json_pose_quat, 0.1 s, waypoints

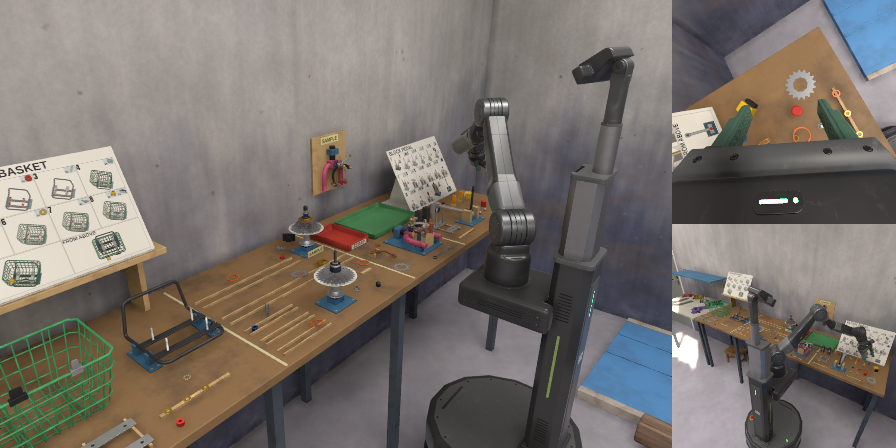R 426 -604 166, -9 -55 -83, -91 39 -16, 82. Base. Camera -466 1502 812, 60 -71 -38, -77 -64 -1
{"arm": {"position": [0.426, -0.604, 0.166], "rotation": [0.192, 0.507, -0.812, 0.217], "gripper": 0.082}, "base": [0.000, 0.000, 0.000]}

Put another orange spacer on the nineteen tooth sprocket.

{"arm": {"position": [0.439, -0.572, 0.096], "rotation": [0.056, 0.405, -0.909, 0.083], "gripper": 0.050}, "base": [0.000, -0.001, 0.000]}
